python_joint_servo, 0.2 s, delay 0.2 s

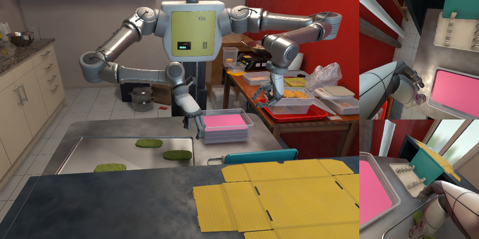R joints 57 45 -77 123 28 -69 70, 573 -39 94, 1 1 -100, 89 46 1, 77, tips 11 4 134, 26 97 135, 7 97 135, -11 43 71. L joints 59 76 -63 131 94 -82 119, 462 245 163, -47 -54 -69, -39 -58 72, 16, tips 16 -35 135, 26 -67 135, 7 -67 136, -11 -44 71. Torso joints 840. Base. Camera 1420 -133 614, -87 4 -48, 5 100 -1
right.servo_j([0.995, 0.781, -1.346, 2.140, 0.491, -1.202, 1.221])
right.gripper.move(0.077)
right.move_thumb(0.011, 0.004, 0.134)
right.move_index(0.026, 0.097, 0.135)
right.move_middle(0.007, 0.097, 0.135)
right.move_ring(-0.011, 0.043, 0.071)
left.servo_j([1.022, 1.335, -1.093, 2.289, 1.639, -1.439, 2.075])
left.gripper.move(0.016)
left.move_thumb(0.016, -0.035, 0.135)
left.move_index(0.026, -0.067, 0.135)
left.move_middle(0.007, -0.067, 0.136)
left.move_ring(-0.011, -0.044, 0.071)
torso.move(0.840)
base.move(0.000, 0.000, 0.000)

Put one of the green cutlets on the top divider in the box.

right.servo_j([0.954, 0.766, -1.314, 2.078, 0.426, -1.353, 1.429])
left.servo_j([1.019, 1.333, -1.095, 2.288, 1.635, -1.437, 2.075])
torso.move(0.842)
